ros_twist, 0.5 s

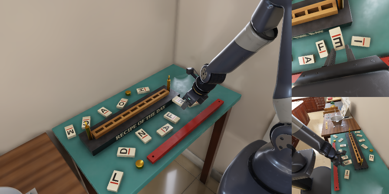R 455 -61 53, 42 -3 -91, 4 -100 5, 33. Camera 83 506 626, 59 -52 -62, -68 -73 -3

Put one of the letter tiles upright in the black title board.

twist: {linear: {x: 0.047, y: 0.123, z: 0.067}, angular: {x: -0.58, y: -0.31, z: 1.03}}
gripper: {position: 0.022}
